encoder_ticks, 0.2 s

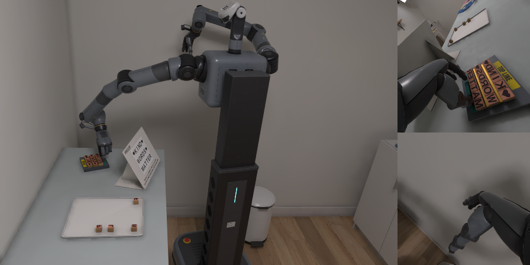R joints 104 38 -63 93 -107 95 -106, 498 86 551, 0 0 -100, 100 0 0, 96, tips 17 -13 122, 29 106 123, 6 107 125, -18 107 121. L joints 27 73 -86 42 -65 79 -17, 251 605 40, -3 0 -100, 96 29 -3, 27, tips 16 -17 123, 26 -77 125, 6 -45 65, -13 -42 58. Torso joints 846. Base. Camera -1387 691 959, 85 -32 -42, -32 -94 8
3226,2483,1332,3103,831,3130,845,96,17,-13,122,29,106,123,6,107,125,-18,107,121,2359,2879,1074,2531,1310,2945,1849,27,16,-17,123,26,-77,125,6,-45,65,-13,-42,58,846,0,0,2048

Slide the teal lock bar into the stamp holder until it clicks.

3226,2484,1332,3104,832,3130,846,96,17,-13,122,29,106,124,6,107,125,-18,107,121,2362,2901,1075,2562,1307,2946,1860,38,17,-9,123,27,-84,125,6,-44,73,-13,-42,63,846,0,0,2048
